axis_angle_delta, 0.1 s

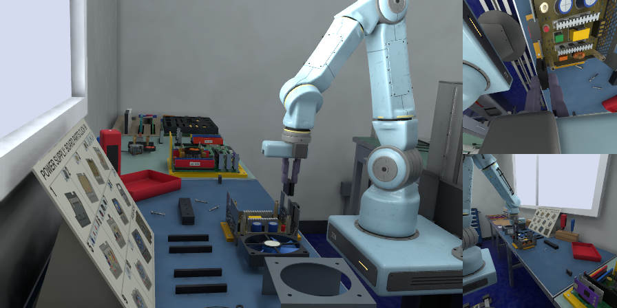R 352 49 128, 3 0 -100, 100 0 3, 13. Base. Camera 693 1067 411, -18 -96 -21, -98 17 6

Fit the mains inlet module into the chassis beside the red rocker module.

position: 0.0 0.0 -0.2; gripper: 0.0
base: 0.0 0.0 0.0
